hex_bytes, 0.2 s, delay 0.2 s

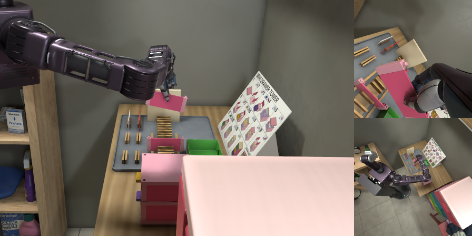R -11 506 1270, 26 97 -1, -7 3 100, 0, tips 13 32 104, 20 44 105, 6 44 105, -8 35 48, -18 34 44. Base. Camera 1525, 2 42 91, 100 -5 0

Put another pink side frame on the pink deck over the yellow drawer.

83051F8077AF8327F5FFF800800800800800800800800800800800800800800800800800800
